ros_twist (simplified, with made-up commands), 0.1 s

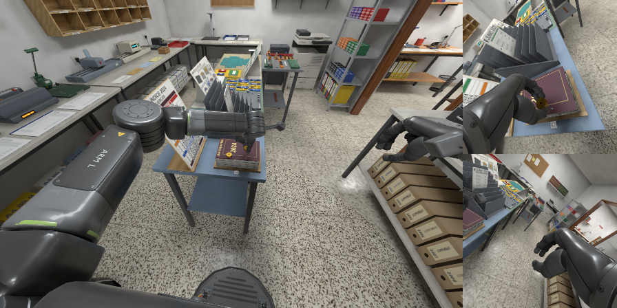R 388 -323 341, 34 -1 -94, 94 -2 34, 14, tips 15 32 124, 23 61 125, 6 62 126, -10 40 66, -22 39 59. L 585 11 128, 0 0 -100, -96 -27 0, 21, tips 15 -29 124, 23 -64 125, 7 -64 125, -10 -43 56, -22 -42 51. Base. Head 8 45. Camera 73 9 600, 70 10 -71, 14 -99 0

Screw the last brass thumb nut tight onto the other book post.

right_twist: {linear: {x: 0.000, y: 0.000, z: 0.000}, angular: {x: 0.00, y: 0.00, z: 0.00}}
right_gripper: {position: 0.015}
right_thumb: {thumb_x: 0.000, thumb_y: 0.000, thumb_z: 0.000}
right_index: {index_x: 0.000, index_y: 0.000, index_z: 0.000}
right_middle: {middle_x: 0.000, middle_y: 0.000, middle_z: 0.000}
right_ring: {ring_x: 0.000, ring_y: 0.000, ring_z: 0.000}
right_little: {little_x: 0.000, little_y: 0.000, little_z: 0.000}
left_twist: {linear: {x: -0.002, y: -0.002, z: -0.005}, angular: {x: 0.00, y: 0.00, z: 0.00}}
left_gripper: {position: 0.006}
left_thumb: {thumb_x: 0.000, thumb_y: 0.000, thumb_z: 0.000}
left_index: {index_x: 0.000, index_y: 0.000, index_z: 0.000}
left_middle: {middle_x: 0.000, middle_y: 0.000, middle_z: 0.000}
left_ring: {ring_x: 0.000, ring_y: 0.000, ring_z: 0.000}
left_little: {little_x: 0.000, little_y: 0.000, little_z: 0.000}
cmd_vel: {linear: {x: 0.000, y: 0.000}, angular: {z: 0.00}}
head: {pan: 0.00, tilt: 0.00}
